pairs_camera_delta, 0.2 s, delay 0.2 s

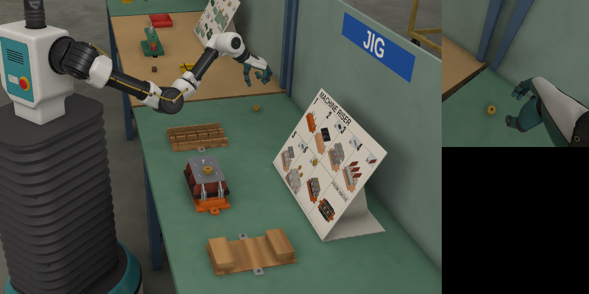R 138 -254 2092, 6 79 61, 95 -23 21, 43, tips 15 18 124, 23 76 126, 6 76 125, -10 40 66, -21 39 60. Base. Camera 960, 1 -87 -50

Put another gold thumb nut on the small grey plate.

position x=+2 y=+1 z=+18 rotation rx=-3.6 ry=-15.7 rz=-8.3 grip=+1 thumb thumb_x=+0 thumb_y=+0 thumb_z=+0 index index_x=+0 index_y=+0 index_z=+0 middle middle_x=+0 middle_y=+0 middle_z=+0 ring ring_x=+0 ring_y=+0 ring_z=+0 little little_x=+0 little_y=+0 little_z=+0 | base forward=+0 left=+0 turn_left=+0.0
